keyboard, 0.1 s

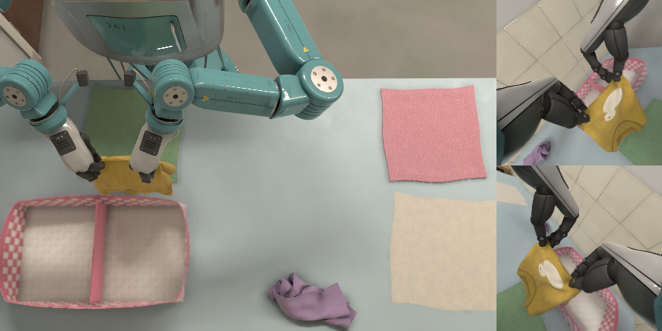R -309 993 244, 13 99 0, 34 -4 -94, 0, tips 16 38 125, 20 52 126, 6 52 126. L -207 993 243, -14 99 0, 34 5 94, 1, tips 16 -37 125, 21 -54 126, 2 -52 125. Base. Camera 2042, 0 97 23, 100 0 0

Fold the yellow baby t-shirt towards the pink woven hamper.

R> f7 w2 L> f7 w2 x1
